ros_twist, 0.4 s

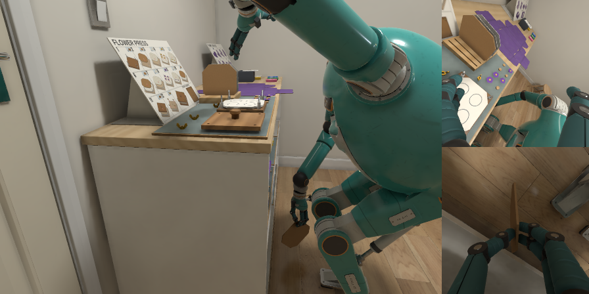R 213 -238 206, 0 0 -100, -67 74 0, 1, tips 0 -8 146, 12 11 147, -12 8 147. L 412 -55 1053, 0 -87 -50, -70 -35 62, 126, tips 0 91 135, 12 -89 137, -12 -90 136. Base. Camera 295 923 1016, 23 -91 -34, -97 -23 -4

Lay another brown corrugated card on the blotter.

right_twist: {linear: {x: 0.003, y: -0.001, z: 0.023}, angular: {x: 0.00, y: 0.00, z: 0.00}}
right_gripper: {position: 0.000}
right_thumb: {thumb_x: 0.000, thumb_y: 0.000, thumb_z: 0.000}
right_index: {index_x: 0.000, index_y: 0.000, index_z: 0.000}
right_middle: {middle_x: 0.000, middle_y: 0.000, middle_z: 0.000}
left_twist: {linear: {x: 0.000, y: 0.000, z: -0.003}, angular: {x: 0.00, y: 0.00, z: 0.00}}
left_gripper: {position: 0.126}
left_thumb: {thumb_x: 0.000, thumb_y: 0.000, thumb_z: 0.000}
left_index: {index_x: 0.000, index_y: 0.000, index_z: 0.000}
left_middle: {middle_x: 0.000, middle_y: 0.000, middle_z: 0.000}
cmd_vel: {linear: {x: 0.000, y: 0.000}, angular: {z: 0.000}}
